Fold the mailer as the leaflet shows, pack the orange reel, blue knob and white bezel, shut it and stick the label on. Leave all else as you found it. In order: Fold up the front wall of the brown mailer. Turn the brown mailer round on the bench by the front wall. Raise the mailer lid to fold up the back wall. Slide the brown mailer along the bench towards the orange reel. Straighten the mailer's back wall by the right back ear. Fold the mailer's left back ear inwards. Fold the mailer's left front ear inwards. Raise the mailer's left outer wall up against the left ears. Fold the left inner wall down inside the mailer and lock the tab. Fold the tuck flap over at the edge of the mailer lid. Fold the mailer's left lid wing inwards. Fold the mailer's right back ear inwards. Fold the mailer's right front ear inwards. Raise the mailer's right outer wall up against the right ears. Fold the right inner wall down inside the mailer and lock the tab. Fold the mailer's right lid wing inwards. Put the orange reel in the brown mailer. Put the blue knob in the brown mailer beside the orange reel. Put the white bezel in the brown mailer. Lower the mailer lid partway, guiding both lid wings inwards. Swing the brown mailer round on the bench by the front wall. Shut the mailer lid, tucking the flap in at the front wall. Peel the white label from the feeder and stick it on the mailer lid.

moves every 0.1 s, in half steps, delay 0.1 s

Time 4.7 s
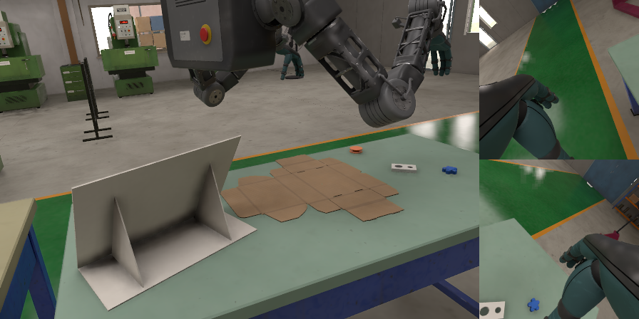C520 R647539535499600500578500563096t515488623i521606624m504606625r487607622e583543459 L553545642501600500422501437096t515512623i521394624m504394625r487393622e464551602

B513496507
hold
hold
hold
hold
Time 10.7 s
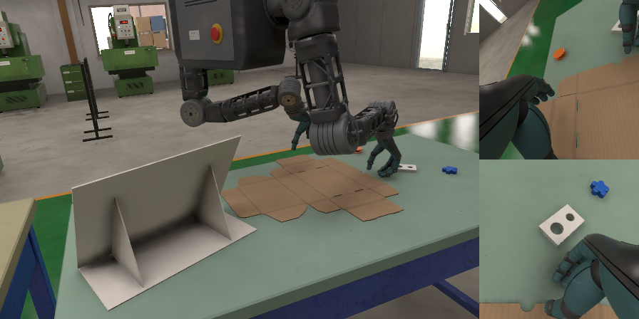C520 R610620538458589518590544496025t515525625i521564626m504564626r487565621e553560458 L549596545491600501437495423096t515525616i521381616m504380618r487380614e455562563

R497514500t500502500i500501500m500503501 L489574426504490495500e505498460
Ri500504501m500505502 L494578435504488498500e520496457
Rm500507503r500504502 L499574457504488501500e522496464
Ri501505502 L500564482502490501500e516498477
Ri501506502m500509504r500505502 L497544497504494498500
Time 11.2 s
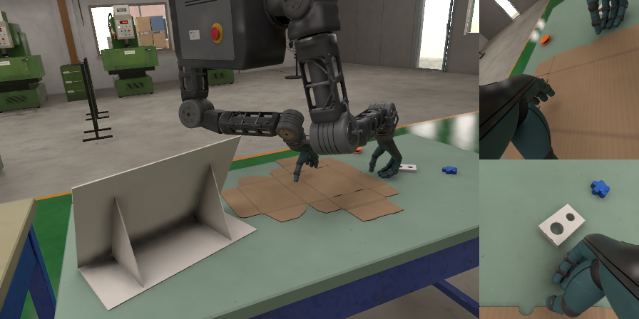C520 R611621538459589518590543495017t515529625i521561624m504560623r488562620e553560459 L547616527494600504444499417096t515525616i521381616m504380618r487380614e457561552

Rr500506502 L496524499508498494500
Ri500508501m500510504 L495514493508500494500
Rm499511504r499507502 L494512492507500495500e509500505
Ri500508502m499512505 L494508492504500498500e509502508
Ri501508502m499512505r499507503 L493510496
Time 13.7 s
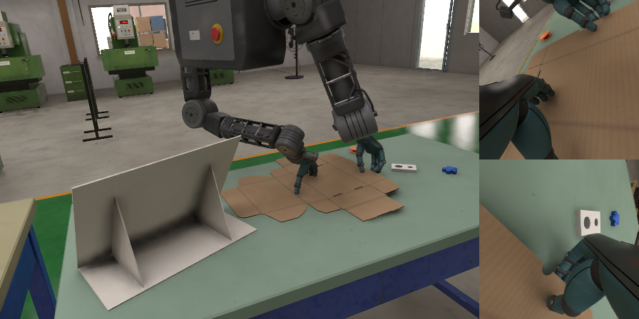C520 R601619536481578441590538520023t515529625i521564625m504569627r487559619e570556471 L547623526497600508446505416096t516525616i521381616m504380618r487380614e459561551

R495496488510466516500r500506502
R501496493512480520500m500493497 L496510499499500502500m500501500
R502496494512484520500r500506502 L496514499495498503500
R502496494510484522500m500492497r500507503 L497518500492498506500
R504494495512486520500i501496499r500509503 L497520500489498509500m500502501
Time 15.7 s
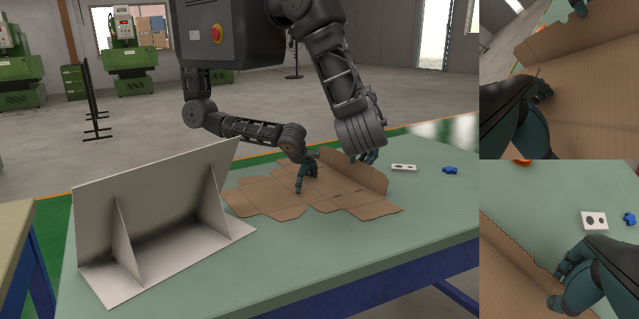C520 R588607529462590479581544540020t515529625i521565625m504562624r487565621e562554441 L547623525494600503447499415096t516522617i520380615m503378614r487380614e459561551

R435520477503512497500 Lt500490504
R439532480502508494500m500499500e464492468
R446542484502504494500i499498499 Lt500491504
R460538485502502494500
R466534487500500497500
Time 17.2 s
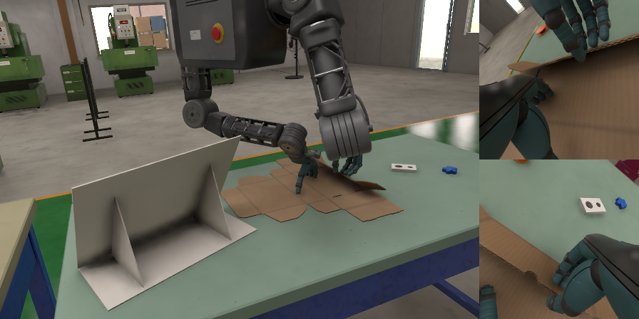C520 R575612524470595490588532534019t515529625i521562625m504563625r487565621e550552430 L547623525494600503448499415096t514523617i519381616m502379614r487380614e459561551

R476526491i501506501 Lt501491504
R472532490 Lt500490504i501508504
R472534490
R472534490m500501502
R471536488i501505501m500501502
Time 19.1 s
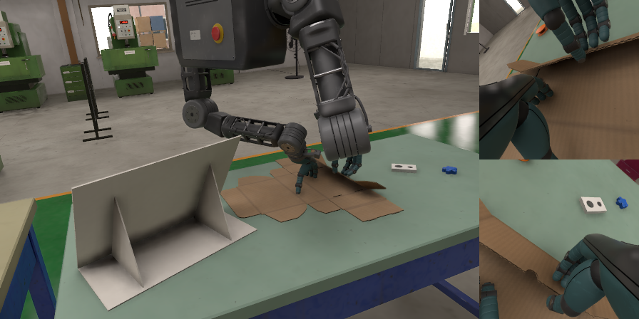C520 R575612524470595489588532534022t515529625i521567626m504565625r487565621e550552431 L547623525494600503447499415096t514522617i519381615m502378614r487380614e459561551

R469534487i500497499
R468534489i500497499
Ri500497499
hold
Ri500496500m500503504 Li502507504
Rm500504504
hold
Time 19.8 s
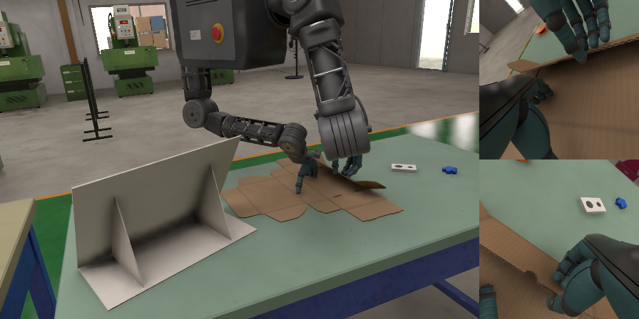C520 R575612524470595489589531534020t515529625i521565625m504563624r487565621e550552430 L547623525494600503447499415096t514522617i518381616m502379614r487380614e459561551

R466530487 L489518504t501493503i502507503
R475518492i500496499m499505504 Li502506503m502501501
R488498498
R506484502i500495499m499505504
R528474510i500499500
R543476517501500496500i500502500m500502501 Lt500494503i501507503
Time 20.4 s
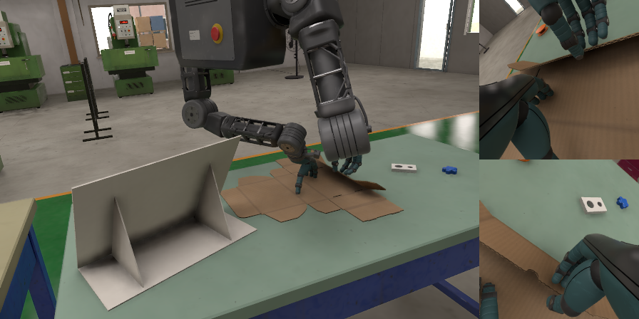C520 R575610524468594488587534534020t515529625i521562625m503567627r487565621e551552432 L547623525494600503447499415096t515522617i520380615m504378614r487380614e459561551

R546484520505498488500m501500500e525498511
R537498518511494478500i500503501m501497498e517494496 L495508509499500504500
R527512517514492467500i500503501m500496497e503492484 L500492513502502501500
R516520516516490462500i500501501 L501478514t499492503i500507503
R512520517516488462500 L499468510
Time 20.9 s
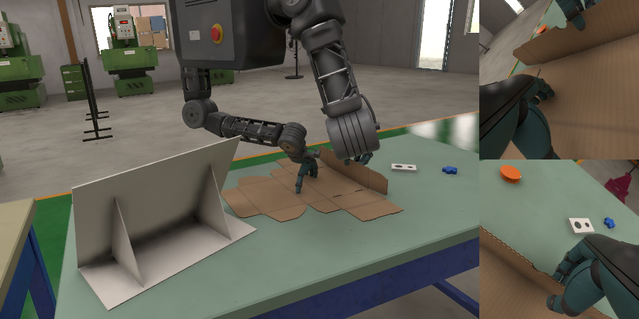C520 R586608529483598493590519539021t515529625i521565626m504566627r487565621e556552433 L547622526494600504447500415096t516521618i521384617m504379615r487380614e459561551

R509514511513490472500i500499500 L500474503t500498500i500501500
Lt500510495i500494497m500501502
Lt500511495
hold
Li500498500
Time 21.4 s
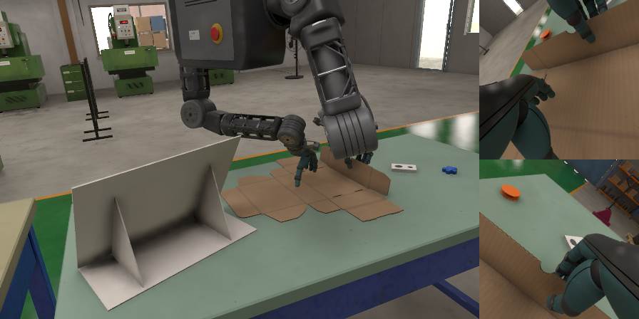C520 R588610532502600501589497545020t515529625i521564626m504564625r487565621e553551430 L547618527493600503446499416096t515523616i521383616m504380617r487380614e458561552

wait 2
R500502500
hold
R498502499
L500500500
hold
Rt500506500i500494500m500494500r500496500 L500500503t500496503i500510506m500508505r500509506
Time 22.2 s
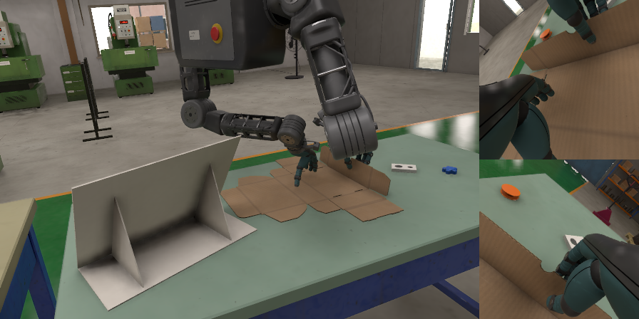C520 R588610532502600501589498545020t515529625i521564626m504564625r487565621e553551429 L547618527493600503446499416096t515525615i521381616m504380617r487380614e458561552

R503500503503500497500 L497500516497498495500t500489507i500514508m500512507r500513508
R503500503502500494500t500506500i500493500m500494500r500496500 L493498528494496492500t500489507i500514507m500512507r500513507
Rt500506500i500493500m500494500r500496500 L489498532491496492500i500513504m500511504r500513503
Rt500505500i500493500m500494500r500496500 L492498532491496492500t500491503i500510502m500511502r500512501
Rt500505499i500494499m500494499r500496500 L494498532491496492500t500486502i500511500m500512500r500512500
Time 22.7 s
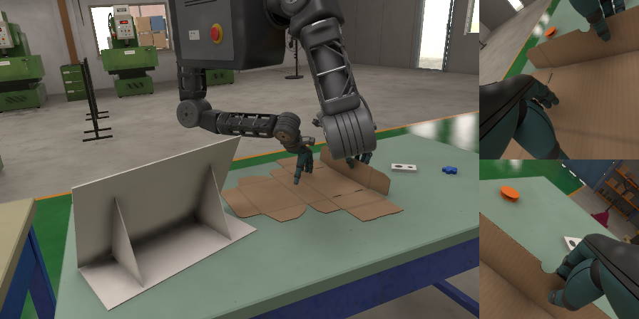C520 R589610532505600502589495545006t515536625i521556626m504557626r487560621e553551429 L546617532498600499448498415096t515515622i521397625m504394625r487395622e454561556

R503500497t500504499m500499499r500493500 L496498533492494494500t500489502i500512500m500512500r500511500e478500529
R505502488500506500500t501516494i499489496m501497498r500490500 L496498533492492494500t500492500i500512500m500512500r500511500
R509500476500512500500t503528487i498483492m501493496 L497496534492492494500t500488500i501513500m500512500r500511500
R511500465500518500500t504534482i498478489m501490495 L499496533492492494500t500489500i501512500m500512500r500512500
R513500456500524500500r502493497 L500496531491492495500t500488500i500512500m499512500r500512500
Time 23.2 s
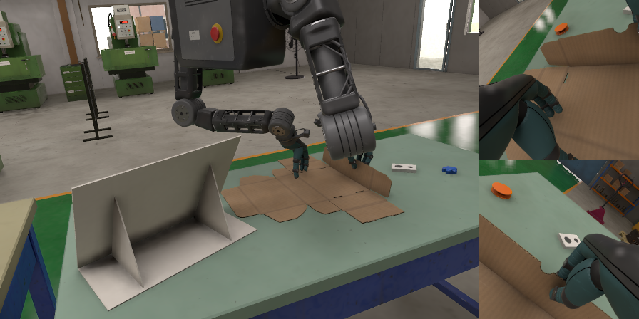C520 R590610529505600502591495540000t515540624i517553626m504552625r487551623e552550428 L545616541505599491453494412064t515496624i521419625m505416625r488416622e448561562

R510500451500528500500i502478490 L502498533493490496500t500489500i500512500m499512500r500512500
R506500453500530500500 L504496532493490496500t500489500i500512500m500512500r500512500
R500502453500530500500i499479490 L504496532493490496500t500490500i500505500m500510500r500506500
R495502456501532498500 L504496532493488496500t500490500i500504500m500505500r500505500
R489500460501532498500e467498493 L504498532493488496500t500496500i500501500m500501500
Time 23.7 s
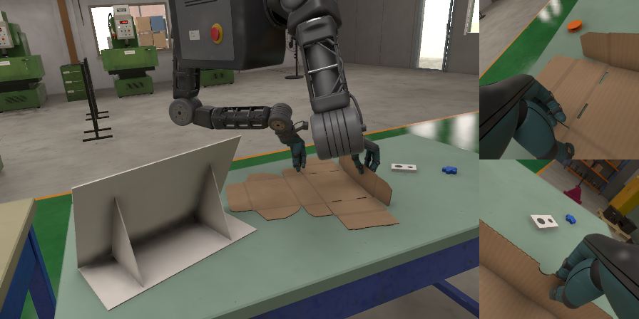C520 R592611516505600501599495516000t516540624i520552626m504552625r487551623e545549424 L546615550510598484461489409031t515479625i521434625m504433625r488432622e445561565

R485500462500532500500 L506496531491488498500t501491498i500507499m500504499
R483500465500532500500 L508496530491488498500t500495500i500501500m500502500
R479502469500532500500 L510496532493486499500t500490498i500505499m500503499
R473502473500532500500 L510496532493486499500t499502501i500497501m500499501e508500509
R471500473500532500500i499481491r501492496 L511496530493486499500t500501500m500499500
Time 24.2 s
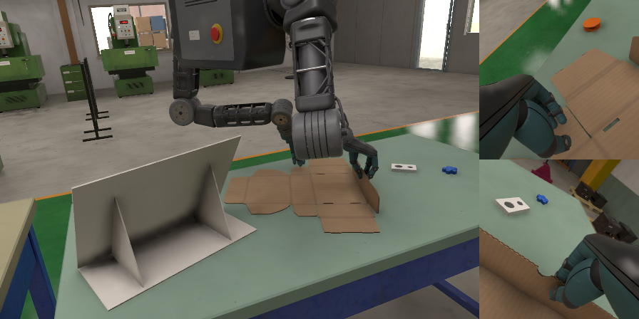C520 R588610507505600500599495487000t515540624i520551626m504552625r487552623e535548423 L548614558514597478472483406016t515468623i521439625m504437625r488435622e445561567

R466500475500532500500 L508496530493486499500
R465502476500532500500 L510496529493486499500i500499500
R465502479500530500500 L511496530493486499500
R463502479500530500500e461498512 L511496530494486501500e516500521
R460500479500532500500e462498515 L510496529493486502500e519500534
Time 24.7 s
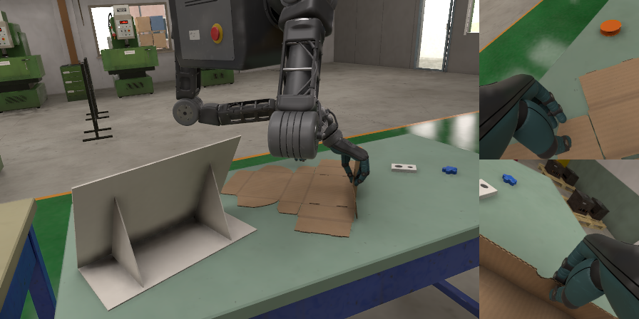C520 R579610500505600498592494461000t515539624i521551625m504552625r487552622e523548426 L551613566518595474484476404020t515471624i521436626m504436625r488435622e447561568

R459500481502532501500e457498517 L511496533493486502500e516500524
R459502484502532501500i498483492m500492496r502491495e456498518 L513496532493486499500
R460502482500532500500e458496519 L514496527493486499500
R460502482500532500500e461494519 L513496529494486501500e519498518
R460502482500532500500 L511496530493486502500e521496531
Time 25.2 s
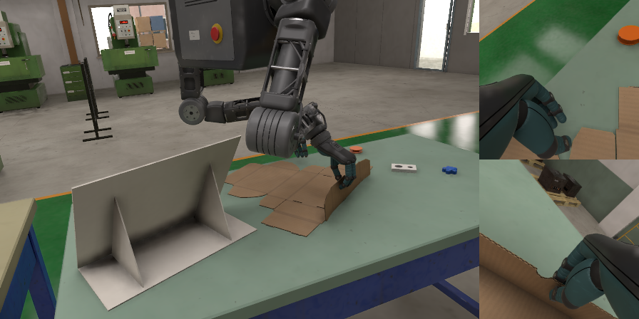C520 R569610495504600497579495439000t515539624i522551625m503552624r487551622e513547429 L554612573521593470495471405020t515471624i521436626m504436625r488435622e452561572

R463502482500532500500 L511496530493486502500e518498523
R463502482500532500500 L513496529494484501500e518500507
R464502481500532500500 L512496526494484501500e517500504
R465502479500532500500 L514496527493486502500e519498518
R471502478500532500500 L513496529493486502500e519496527
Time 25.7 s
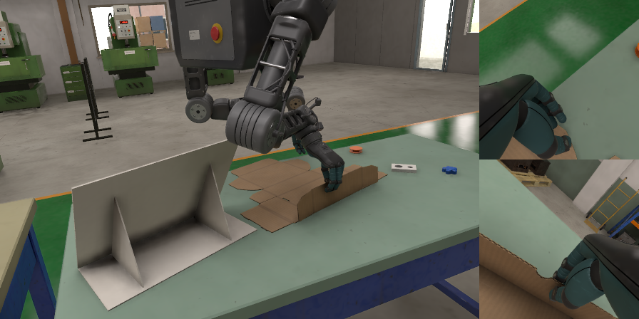C520 R559610490503600496556495417000t515539624i522551625m503552624r487552622e503545434 L558610581525591468510464407020t515471624i521436626m504436625r488435622e457561577

R472502477500532500500 L511496530494486501500e517496520
R476502475500532500500 L511496527494486501500e517498511
R479502472500532500500e489494504 L511494525493486502500e519496518
R484502469500532500500e501498493 L511496525493486502500e518494523
R489502467500532500500e494496498 L509496523494488501500e515494520
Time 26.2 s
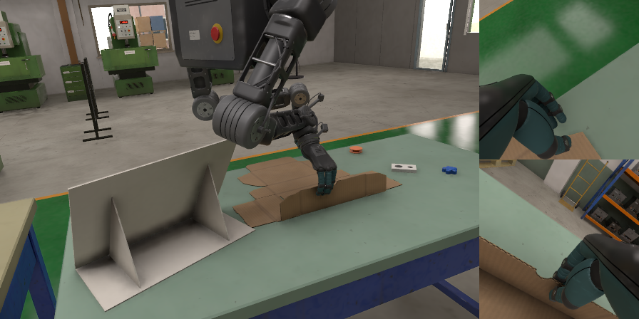C520 R553610484502600495531495405000t515539624i522550625m503552624r487552622e496542437 L562609588528590466522459412020t515471624i521436626m504435625r488435622e462560582

R494502464500532500500e488494505 L505498512497492500500e508498509
R497502463499530502500i498485493e496496499
R504502464499526502500e506500492
R506502471500520500500e506500492
R504500485500512500500e503502497
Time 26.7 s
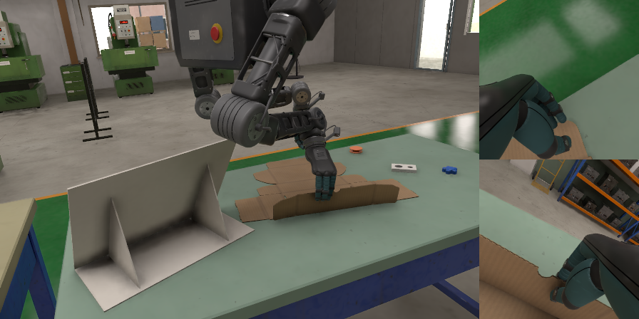C520 R552610476500600495508495400000t514539624i519551625m503552625r486554623e496541435 L563608590529589465526457414020t515471624i521436626m504435625r488435622e464559584

Rt507534482r503488494
hold
hold
hold
hold
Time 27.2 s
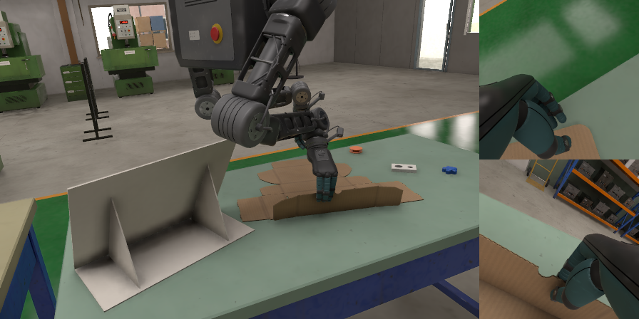C520 R552610474500600495504495400000t514540624i518551625m503553625r487554623e496541434 L563608590529589465526457413020t515471624i521436626m504435625r488435622e464559584

R503500500
R504500501
L500500500
hold
hold
R500500500500504500500
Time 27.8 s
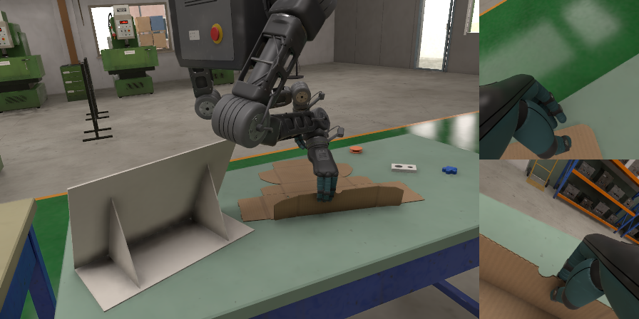C520 R553610474500600495504495400000t514540624i518551625m503553625r487554623e496541435 L563608590529589465526457413020t515471624i521436626m504435625r488435622e464559584

R498500499500508500500
R497500497500512500500e499502507
R498500496500516500500e505504504
R498500496500518500500e506506505
R498500496500520500500e505506507
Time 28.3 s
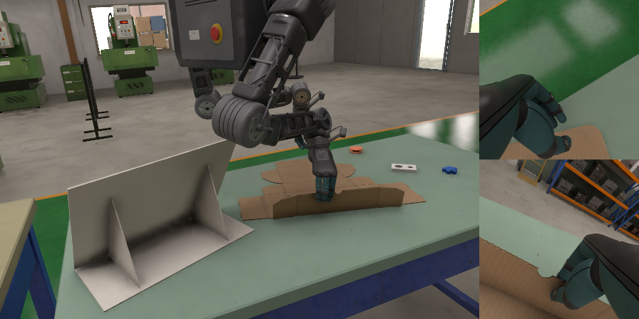C520 R552610473500600495495495400000t514539624i518551625m503553625r487555623e496542435 L563608590529589465526457413020t515471624i521436626m504435625r488435622e464559584

R497500497499518502500
R497500497498514499500
R498500499498510499500
Rt508534483r502487493
hold
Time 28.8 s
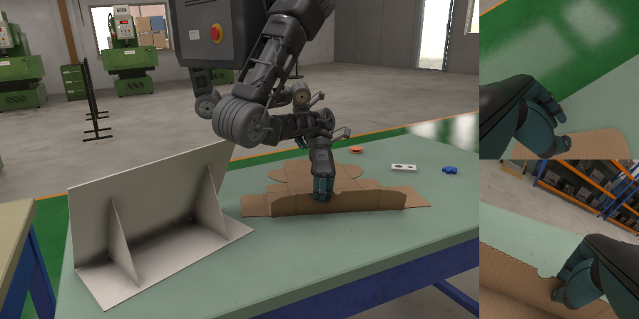C520 R552610473500600495485495401000t513539624i518550625m503553625r487555623e496542437 L563608590529589465526457413020t515471624i521436626m504435625r488435622e464559584

hold
hold
hold
Re485498518
hold
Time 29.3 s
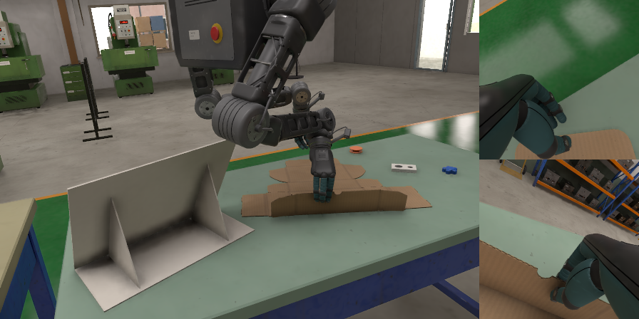C520 R552610473500600495484495401000t514539624i518551625m503553625r487555622e496543437 L563608590529589465526457413020t515471624i521436626m504435625r488435622e464559584

hold
Re494500508
hold
hold
hold
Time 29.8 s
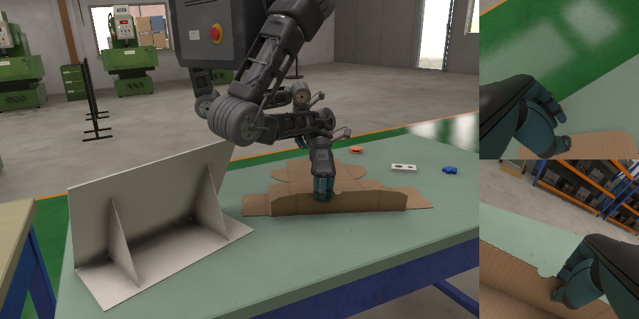C520 R552610473500600495484495401000t514539624i518551625m503553625r488555622e493542440 L563608590529589465526457413020t515471624i521436626m504435625r488435622e464559584

R500498500t506529487i502486494m502492496r501491496e507502495 L481516507499490502500
R501492498502502501500t503513496i501495498m501497498r500495498e513502485 L464530515496482505500
R500472497513502500500t500499500i498500500m500501500r500501500e507488467 L468540513497486503500
R501454496521498500500t499497500i495503500m499503500r500503500e492470457 L489540507
R505458494519478493500t499496500i497504500m499505500r500504500e495460441 L499534502
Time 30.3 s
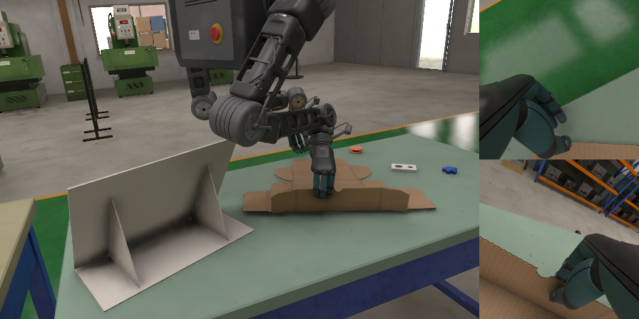C520 R552607473500600501484501401001t514537625i519552626m503554625r487555622e495541436 L558615593531589466535457417020t515471624i521436626m504436625r488435622e460560583

R511476496514460483500t500487500i499516500m500513500r501511500e509456424 L501526498
R512488505507450480500t501476499i500526499m500521500r500523500e538466417 L501520498
R514492509498446480500t501468500i501539497m501532500r500529500e554476426 L501514498
R512494510495446481500t501466499i503537498m501535500r500535499e555480437 L501512498
R509494508495446481500t501475499i503524500m501527501r500525500e550476446 L500510497m500497502
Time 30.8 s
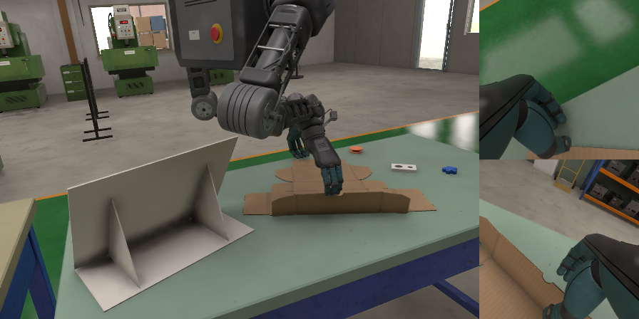C520 R555601474510599510519508402050t515514625i518580625m503577626r487578623e501532418 L558620593531589467535457417018t515471624i521437625m504438624r488437621e461560583

R508492506498446480500t500485498m501517500r500517499e564472442 Li500497501m500496503
R509492508500446482500i501503500m500507499e574472442 Li500496501m500495503r500496501
R508492506500446484500r500504499e573468447 Lm500494503
R506494505502446486500e577462452 Li500495501m500493504r500496501
R506494505503444487500e609464453 Lm500492504r500496501
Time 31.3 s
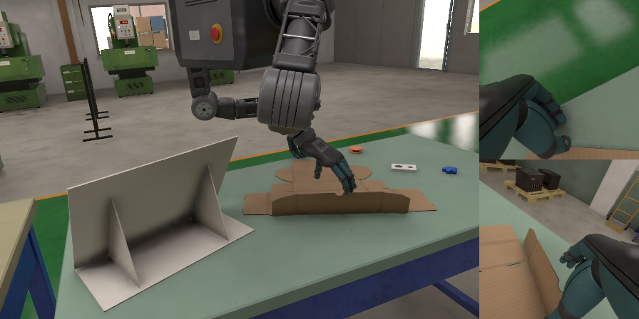C520 R558599477521596517568498427096t515488623i521606624m504606625r487607622e518525403 L558620593531589467535457417017t515471624i521438625m504439624r488437621e461560583

R506494505503444490500e644468464 Li500495501r499496501
R507494504502444491500e656466479 Lm500491504r499496501
R506496502502444494500e633458491 Li500495501
R504498501501444496500e617456501 Lm500490503r500496502
R500496500498444496500 Li501495501m500489503
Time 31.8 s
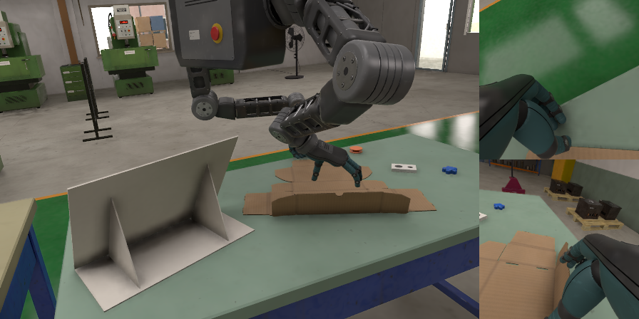C520 R559598478518594529594493466096t515488623i521606624m504606625r487607621e551515396 L558619593531589467535457417018t515471624i521436625m504439625r487436621e461560583

R499494502497442495500
R493494502495442496500 Lt500500501m501489504
R492496501495444496500
R490496499493444496500 Lm500488503
R488498498491444495500 Lr499496501
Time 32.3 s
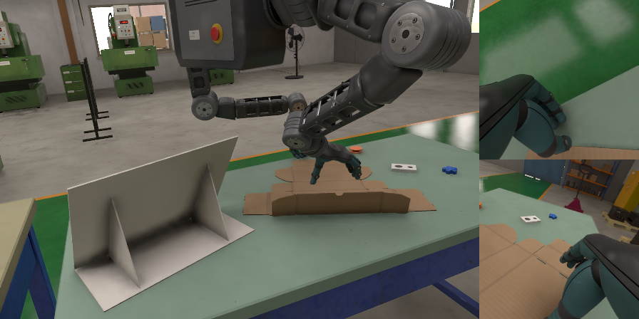C520 R557597479505594533598489518096t515488623i521606624m504606625r487607621e572503397 L558619593531589467535457417020t515471625i521436625m504438625r488435622e461560583

R488500498490444497500
R487506497488444495500 Lm500488504
R487508494487446494500 Lm500488504
R485512493485446493500
R484516492484446492500 Lm500487504
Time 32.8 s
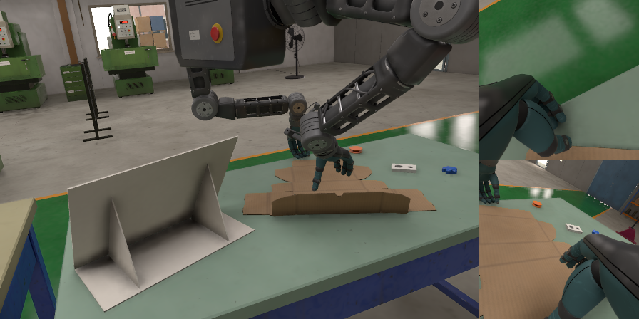C520 R553598478495598521572489569096t515488623i521606624m504606625r487607621e584493402 L558619593531589467535457417020t515471625i521435625m504437625r487435622e461560583

R485518490484446492500 Li500497501
R485518487482446493500 Lr500496501
R486522483481446492500
R485528480481448492500
R488546483484456494500 Lm499486505
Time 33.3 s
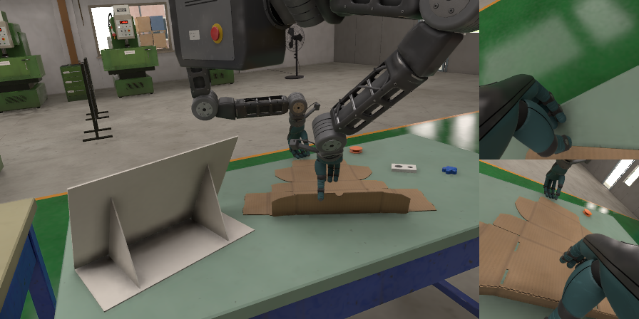C520 R549604473497600502529499596096t515488623i521606624m504606625r487607621e589490404 L558619593531589467535457417020t515471625i521435626m504436625r487435622e461560583

R495562488488466495500
R496570492494480498500 Lr500497501
R498566496497492500500 Li500498500
R500550497497498500500 Lm500486504
R500532497 Lr500498501
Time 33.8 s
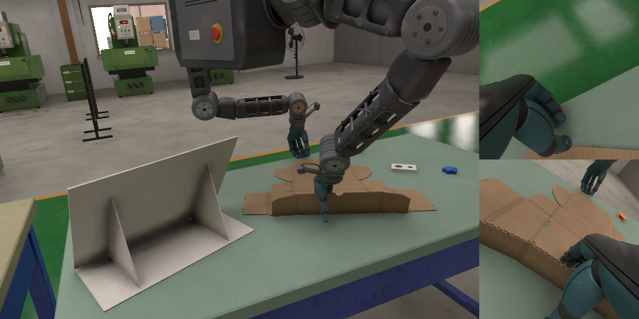C520 R548620471499600495508505600096t515488623i521606624m504606625r487607621e581499401 L558619593531589467535457417020t515471625i521435626m504436625r487434622e461560583

R499524492494500501500 Li500499500
R499530486492500501500 Lm500485504
R498528483m501502503 Lr500499501
Rm501501504 Li500500501
Ri501500500m501500505
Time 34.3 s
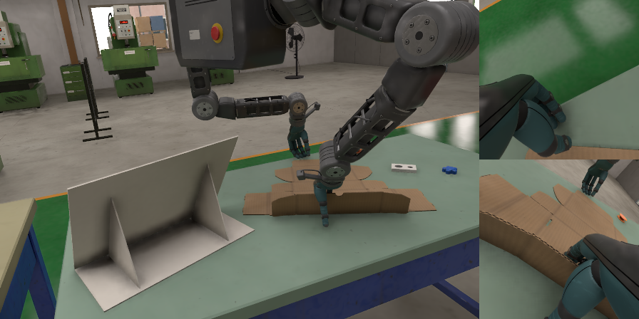C520 R548621471500600497507503600096t515488623i521606624m503605622r487607621e578502400 L558619593531589467535457417021t515471625i521434625m504436625r488435622e461559583

R499526486486500501500m502500505
Rm502500506
Li500499500
Rm502501506 L498514496
Rm502501506 L517512480498506499500m501485505e517500501
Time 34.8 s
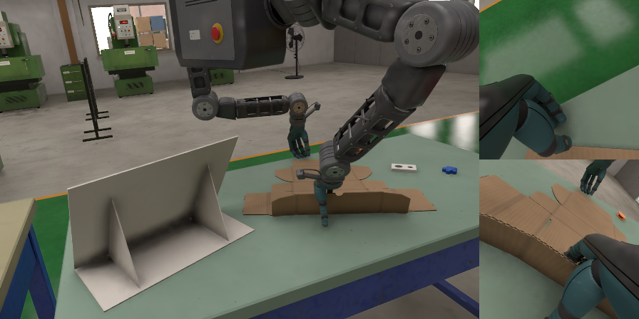C520 R547621471499600497509503600096t515488623i521606624m503606622r487607621e578502400 L558619593531589467535457417020t515471625i521436626m504436625r488435622e461560583

Rm502500507 L532512464498510499500e534496513
R502528488m503499507 L526514459i500500499r500499500e526498509
R495502503500500500500t500499500r500501500 L492500504500500500500e498500499
R493502505m503496506 Li500501500e487500500
Ri500502499m503497503 Lm499489503r500501499
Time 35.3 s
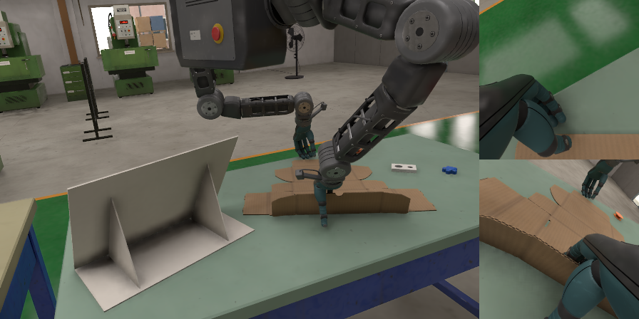C520 R546620470498600500511500599096t515487623i521605625m504609628r487608621e577501399 L562618590529590467533458415022t515471625i521435625m505432627r488434622e466559584

Rm503499500 Lm499490502
Rm502502499 Lm499491503
Rm501502498 Lm499493502
R499512494487502503500m501502498 L501502506m499494502
R498518493482506503500m500502498 L507498511498502499500
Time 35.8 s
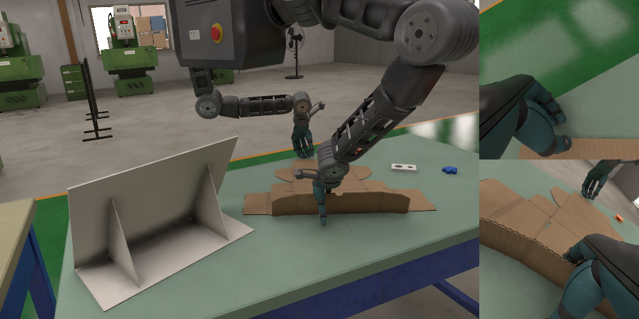C520 R547620471500600499509501600096t515487623i521603625m505607627r487608621e578502400 L562618590529590466532458415022t515471625i521436626m504432627r488435621e464559585

R498526490482506503500m500501499 L507502511m500495501
R499532486482502503500 L502514507498502499500m500498500
R498532483m499500502 L499522502m500499500
Ri500505498 L498522499m500498501
R500530482i500506498m499500505 L498520496
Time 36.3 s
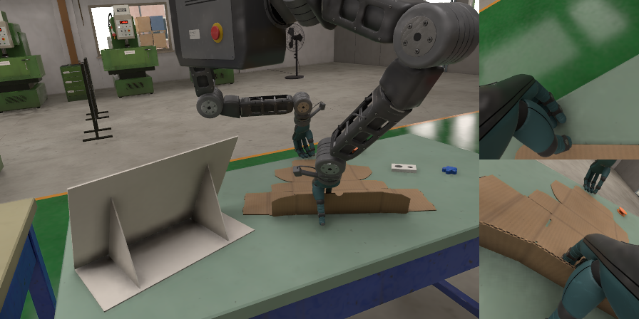C520 R546621471497600494513506599096t515487623i521603625m505609622r487608621e578503400 L563619592529589466531457415020t515471625i521436626m504436624r488435621e465558585

Rm499498506
Ri501505498 Li500498500m501492504r500499501
R497502503500500500500t500499499i502504497m500496506r500501499 L497500500500500500500i500497500m501491504
R496500502i502503498m500495507 Lm501490505
Ri501502499m501495504 Lm500490504
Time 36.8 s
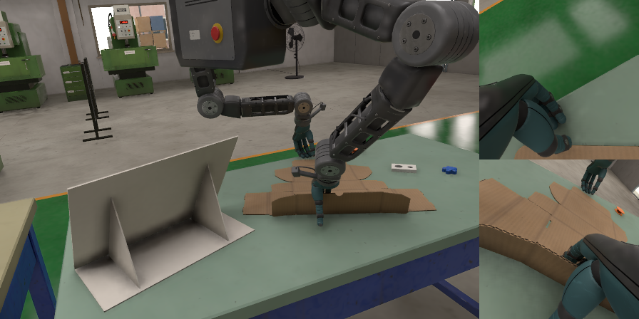C520 R544620471496600498515503599096t515487622i521607623m503610626r487608621e577502399 L563619593529590466531458415019t515471625i521436625m504437625r488436621e466559585

Ri500501499m502498501
Li500501501
R504506493490502502500m501499500 Lm500491503
R512500486489510501500m501499499 Li500501500
R513496485488518498500
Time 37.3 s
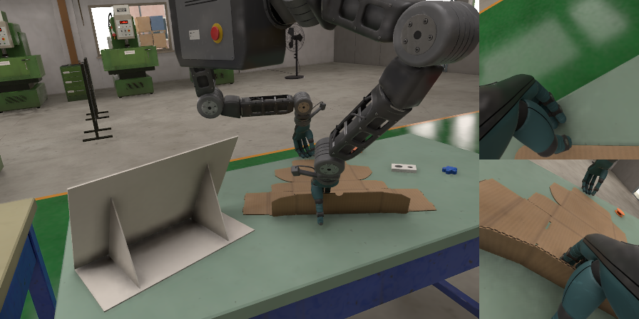C520 R545620471497600495514505599096t515486622i521604625m505609626r487609620e578502400 L563619593529589466531458415020t515471625i521436626m504436626r488435622e466559585

R502496491491528498500 L497506500m499491502
R489500501496534499500m499500499
R484506507498536499500m499501499
R486512507498530499500
R492518501497516500500 L497508495497500500500
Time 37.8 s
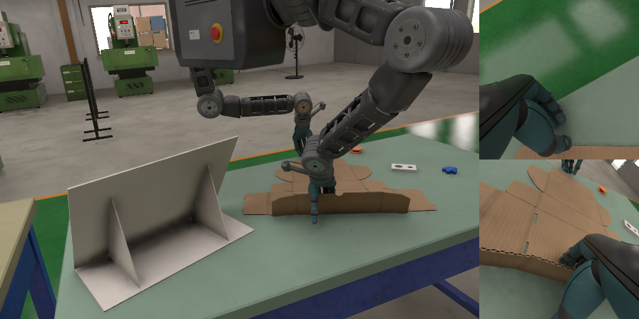C520 R545620470497600492537509592096t515486622i521604625m504607625r487609620e574504398 L564619593529589466531458415020t515471625i521436625m504435625r488435622e466559585

R494526495496504502500m499502500 L497510495
R496532489492500504500 L495516493
R494534485i500505498m500504502 L495520493
Ri500506497
R496532486
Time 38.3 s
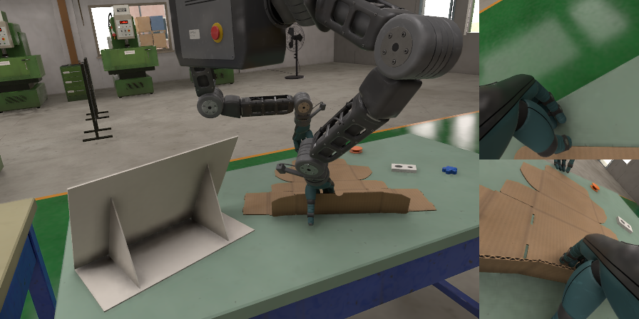C520 R544621471498600494544506589096t515486622i520605624m503607621r487609620e569507397 L564619593529589466531458415019t515471625i521437625m504437624r488436621e466558585

Ri501506497m501503504
Ri501506496 Li500499500m500490505
Ri502506496m502503505 L496516486r500498500
Ri502507495m502503505 L493516474
Ri502506495 L492516462i501498501m500489506
